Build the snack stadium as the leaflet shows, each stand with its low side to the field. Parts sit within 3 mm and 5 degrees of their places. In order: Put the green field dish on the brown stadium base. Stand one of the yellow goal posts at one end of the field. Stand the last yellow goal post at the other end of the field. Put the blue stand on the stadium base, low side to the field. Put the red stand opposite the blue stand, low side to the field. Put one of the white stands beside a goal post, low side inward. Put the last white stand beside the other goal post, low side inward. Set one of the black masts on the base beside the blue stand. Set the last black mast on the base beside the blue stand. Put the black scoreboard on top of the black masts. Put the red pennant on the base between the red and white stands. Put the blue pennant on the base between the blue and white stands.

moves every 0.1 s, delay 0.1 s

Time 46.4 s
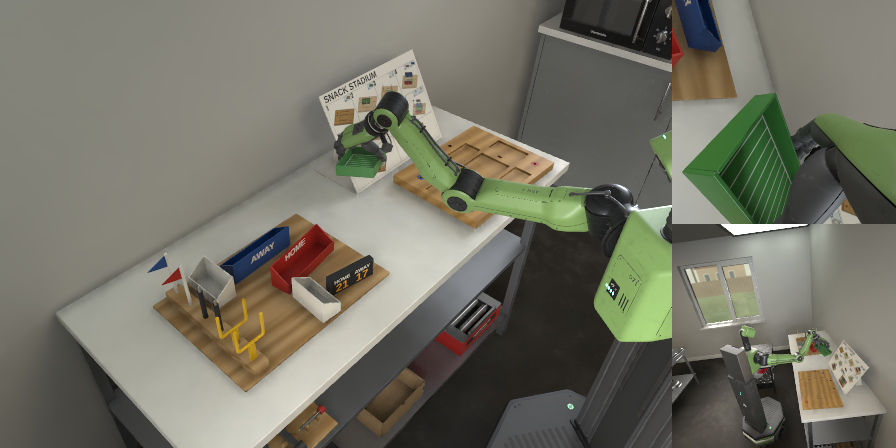C541 R522724579522589539405512528096t515489623i521604624m504602626r487600622e584728543

R501498500 B500500437
R501498500 B500500430
B500500425
R501499500 B500500422
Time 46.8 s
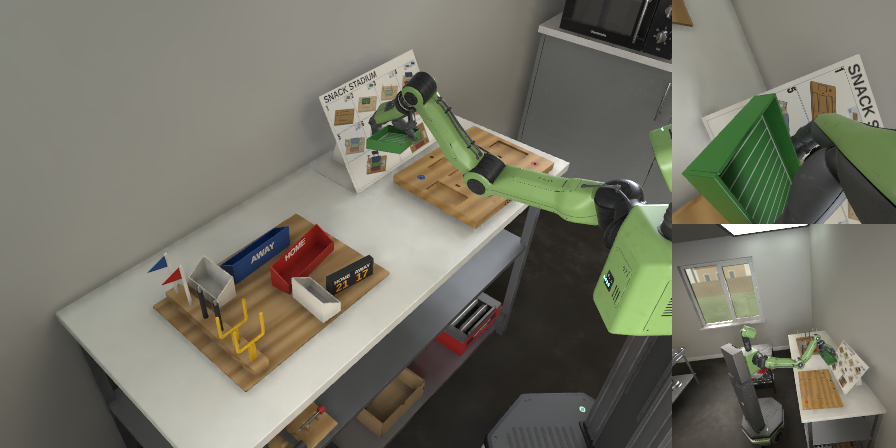C541 R548724607529589534412512546096t515488623i521604624m504602626r487600622e600728560

B500500419
B500500419
B500500418
B500500419
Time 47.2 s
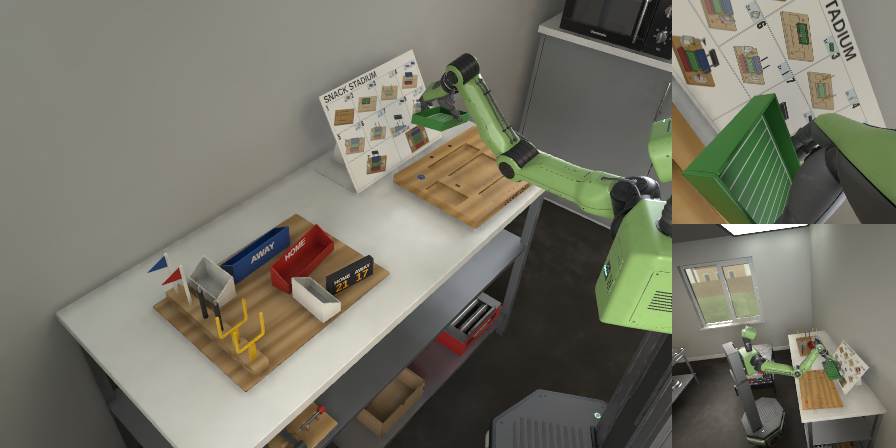C541 R586724634537589526425512565096t515488623i521604624m504602626r487600622e625727576

B500500423
B500500428
B499500434
B499500440
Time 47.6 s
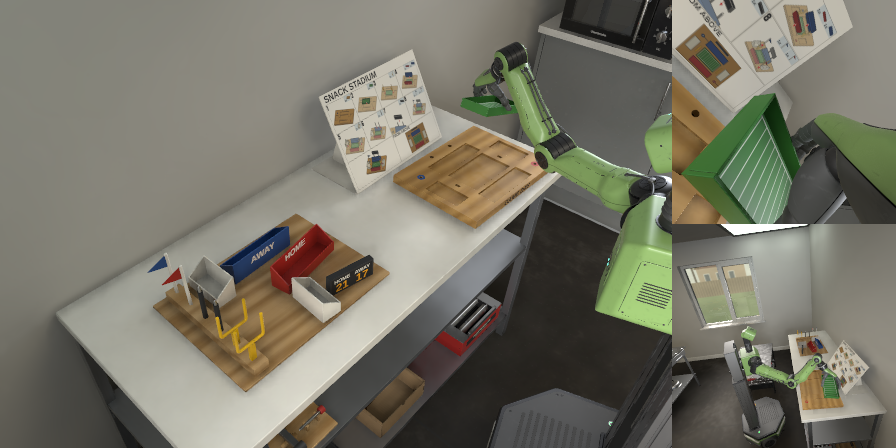C541 R627724651541589517441512580096t515488623i521604624m504602626r487600622e653727585

B500500448
B500500457
R498499499 B500500468
B500500478
